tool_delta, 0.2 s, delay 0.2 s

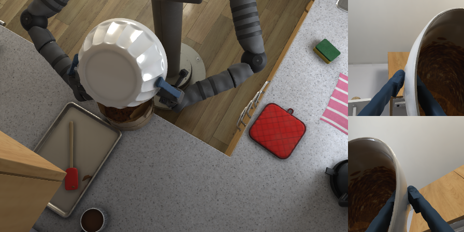R -297 886 425, 21 -98 6, -98 -20 8, 5. L -51 886 353, -27 -96 -6, -88 22 42, 6. Camera 2120, 0 97 26, 100 0 0

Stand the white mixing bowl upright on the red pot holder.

R456509505494468508495 L459495516505466487495
